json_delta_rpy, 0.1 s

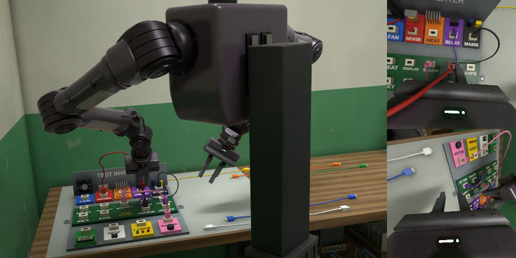R 263 -155 969, 33 45 -83, 63 55 55, 30. L 471 -53 933, 38 -27 -89, -58 -82 0, 17. Base. Camera -612 840 1442, 66 -71 -23, -74 -67 -5

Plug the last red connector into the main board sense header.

{"right": {"position": {"x": -6.3, "y": 0.8, "z": -4.9}, "rotation": {"roll": -4.4, "pitch": -1.1, "yaw": 5.9}}, "left": {"position": {"x": 0.0, "y": 0.3, "z": -6.8}, "grip": 0.00}}
